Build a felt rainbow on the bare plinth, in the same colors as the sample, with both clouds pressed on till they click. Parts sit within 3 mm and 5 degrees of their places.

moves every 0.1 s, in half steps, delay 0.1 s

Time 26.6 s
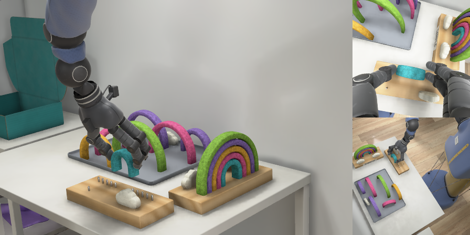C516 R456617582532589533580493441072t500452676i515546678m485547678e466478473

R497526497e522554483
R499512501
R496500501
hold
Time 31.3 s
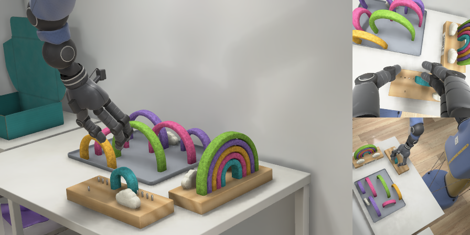C516 R446607603533589531576495435048t500464676i515535678m485535678e462469499

R464488603501512501500t500503500i500498500m500498500e478486621
R464490603501512501500t500509498i500492499m500493499e476494616
R464492603501512501500t500501500i500499500m500499500e477500611
R464494606504512502500t500507499i500493499m500493499e474504608
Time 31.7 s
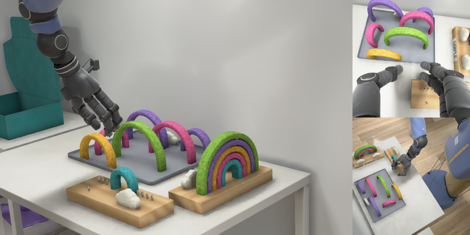C516 R439606625534590528570496428037t500471675i515530678m485531677e456467525

R466496605504512502500t500498501i500500501m500499500e470508603
R467498603503512500500t500504500i500497500m500497500
R467500603503512500500t500497501i500502501m500502501
R467502606503512500500
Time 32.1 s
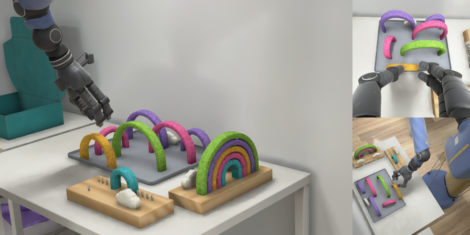C516 R432606647536590526563498422034t500472676i515528678m485529678e449468548

R471508605503512500500i500502500
R476518601503510500500e465532589
R483526591503506500500e470536579
R497534562e486538553
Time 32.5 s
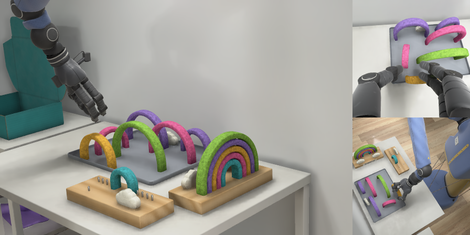C516 R427609669537590524557499418038t500469676i515530678m485530678e440475568

R510538529
R512526508
R506510500
hold
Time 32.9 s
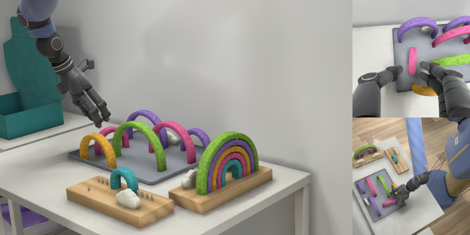C516 R429615673537589525557499418039t500469676i515530678m485530678e440479572

hold
hold
hold
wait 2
R500498497
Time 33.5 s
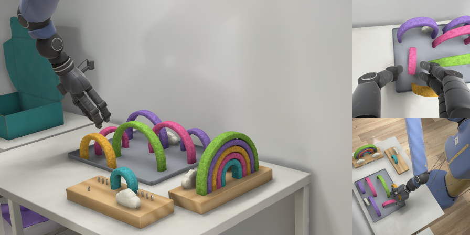C516 R429616673537589525557500418039t500469676i515530678m485530678e441479571

hold
hold
hold
R503504500500502500500
R508512500
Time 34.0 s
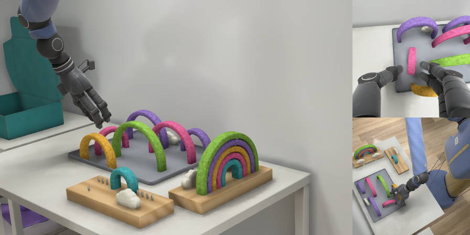C516 R430616673537589525557500418039t500469676i515530678m485530678e441480571

R513526505
R517536509
R515536511501500499500
R511530509
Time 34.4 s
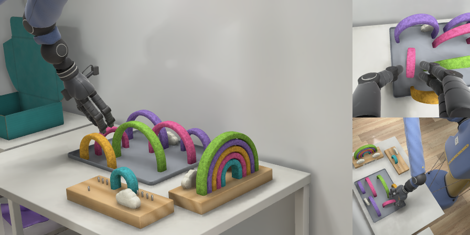C516 R433622674537589525556500417039t500469676i515530678m485530678e443485573

R505516506
R501506501
hold
R497498500
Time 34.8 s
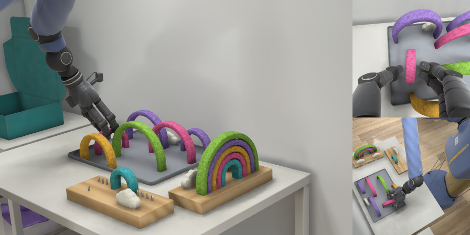C516 R435626675538589525556500417039t500469676i515530678m485530678e443487574

hold
hold
R496496501t500504500i500496500m500495500
R494496503t500505500i500495500
R494496503t500505500i500495500m500495500
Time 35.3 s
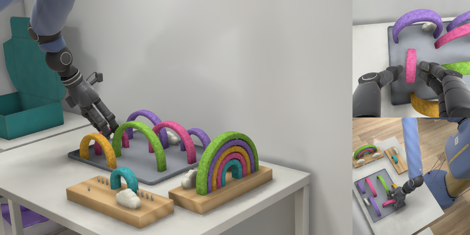C516 R434625675538589525556500417033t500472676i515527678m485527678e443487574

Rt500505500i500495500m500495500
Rt500505500i500495500m500495500
Rt500505500i500495500m500495500
Rt500499500i500495500m500499500
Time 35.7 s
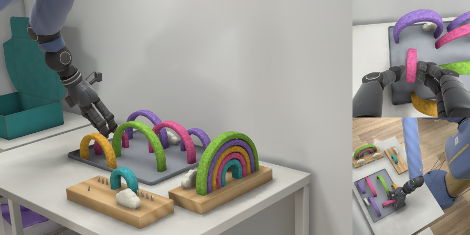C516 R434625676538589525556500417023t500477677i515523678m485522679e443487574

R497494500t500502499i500498499m500498499
R497474500t500506498i500497498m500496498
R499448499500502500500i500498499
R500422492500510500500i500497499m500496499
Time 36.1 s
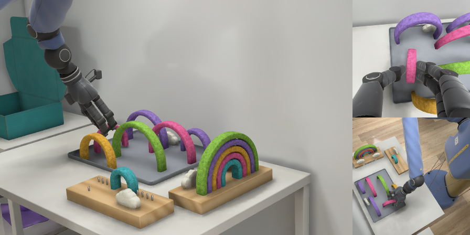C516 R434620676538589525556500417021t500478676i515521678m485521678e442484573

R501406480500518500500e483444478
R504406466500528500500i500496499e481440474
R506414454500534500500m500496499
R510428440499536501500
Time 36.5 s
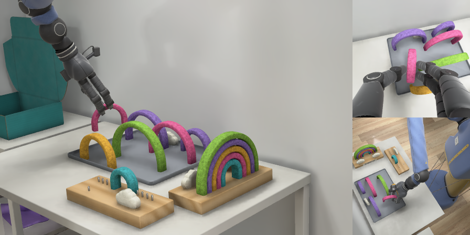C516 R435601669542589519540501408020t500479676i515521678m485521678e439472567

R512438430497538500500e489456470
R515450421497538500500e470436470
R514458417499538499500e466432469
R514466411499538499500e463432469
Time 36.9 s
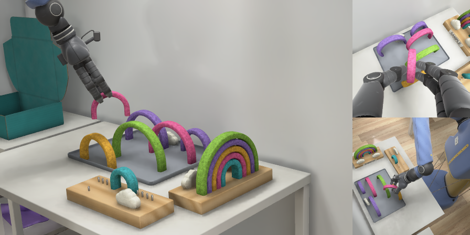C516 R438590652545589507514501401019t500479676i515520678m485520678e434459559

R515476410497538500500e477450466
R517482409499538501500e492466464
R518490407499536501500e482460465
R520494406497536500500e486466467
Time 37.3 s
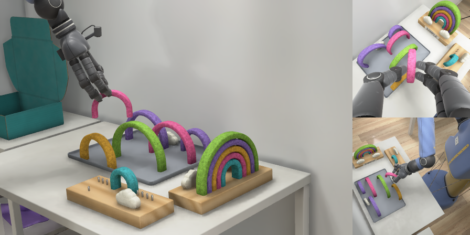C516 R442587632545589495487501401019t500479676i515520678m485520678e429448551

R516498407497538500500e506486465
R514506409499538501500e524500461
R518510407499538501500e532506460
R517516409499538501500e513494469
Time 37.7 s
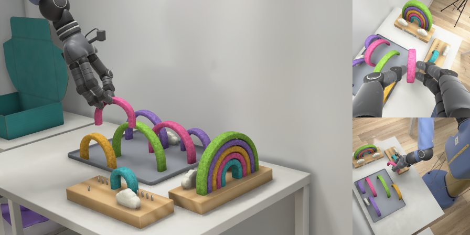C516 R446588612541589483460501408019t500479676i515520678m485520678e433446542

R515520410497536500500e497486476
R514526414497536500500e511500476
R514536417499536501500e534522472
R516554426499530501500
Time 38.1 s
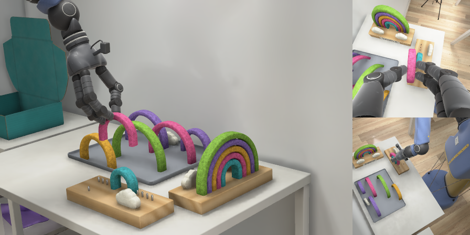C516 R450594593535589472437500422019t500479676i515520678m485520678e435445536

R513568440499520501500
R504564466499510499500
R498550491499504499500
R494528503
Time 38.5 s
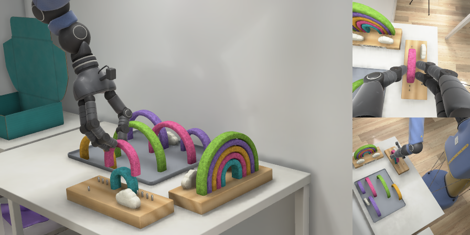C516 R452607584532589468430499429019t500479676i515520678m485520678e443454536

R497510503
R497502500
hold
hold
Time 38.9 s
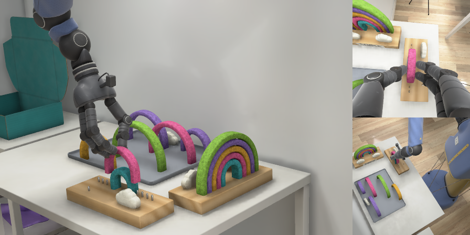C516 R452609584532589468430499429019t500479676i515520678m485520678e444456537

hold
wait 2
R497498503
R496496504
hold
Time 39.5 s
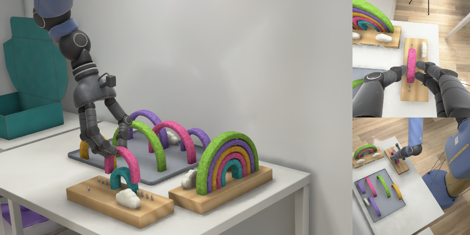C516 R452609585532589468430499429019t500479676i515520678m485520678e444456537

hold
hold
R497506500500498497500e500504508
R499514501e501510516
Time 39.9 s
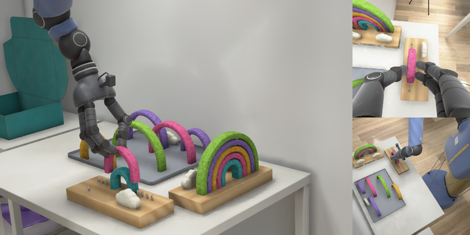C516 R452610585533589468430500428019t500479676i515520678m485520678e444456538

R499518501
R499520501
R497520500
R497518500
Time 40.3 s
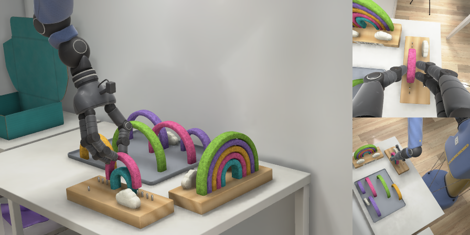C516 R452614585533589468430500428019t500479676i515520678m485520678e445459540

R497510500
R499504501
hold
hold
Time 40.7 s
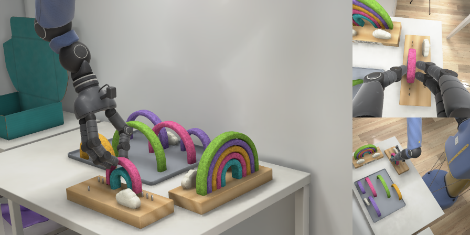C516 R452616585533589468431500428019t500479676i515520678m485520678e446460541

hold
R496506501
R496514501
R499512501
R499504501
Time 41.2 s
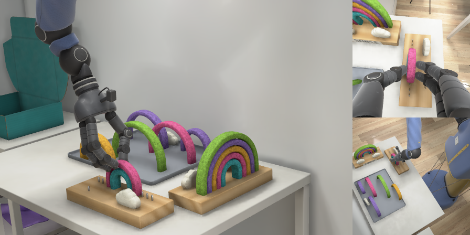C516 R452618585533589468431500428018t500479676i515520678m485520678e447462542

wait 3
Rt500502500i500498500m500499500
Rt500499500i500500501m500500501
Rt500498500i500502500m500502500
Rt500497500i500503500m500503500
Rt500496500i500504500m500504500
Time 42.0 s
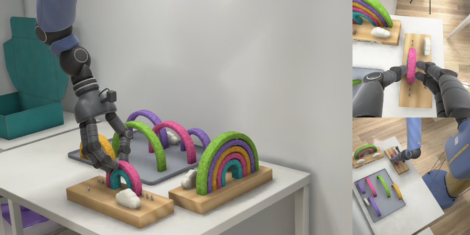C516 R452619585533589468431500428021t500478676i515521678m485521678e447462542

Rt500493500i500508500m500508500
Rt500493500
hold
hold
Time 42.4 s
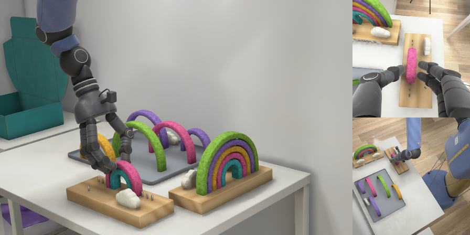C516 R452619585533589468431500428036t500470676i515528678m485528678e447462542

hold
R496484504
R490464509
R483450529503500503500e482470489
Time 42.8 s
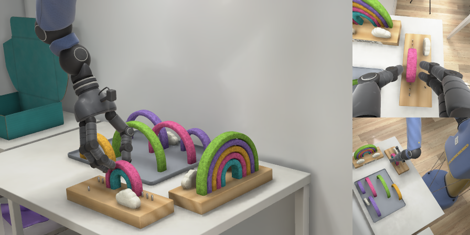C516 R451615585533589468431500428038t500469676i515529678m485529678e446460541

R479448557509500510500e490476480
R475456582518500516500e506490468
R476466592523502522500e520506463
R476474595524502524500e531518463
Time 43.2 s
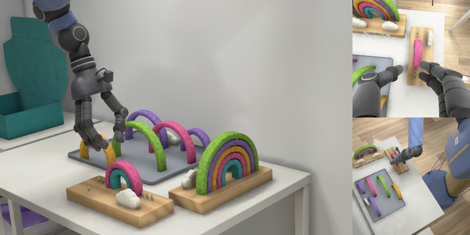C516 R446607601523595478430501429038t500469676i515529678m485530678e445457536

R477480597526500525500e535528468
R476484598526500525500e537536472
R474488597526502525500e539546478
R476492598526502525500e542554483
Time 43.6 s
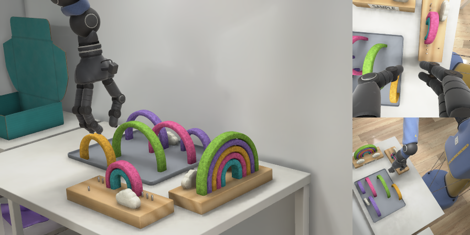C516 R441603622505600495429500429038t500469676i515529678m485530678e452463531

R476496598526502525500e546562488
R474506597524502524500e543566499
R475520594522500521500
R477532573516500515500
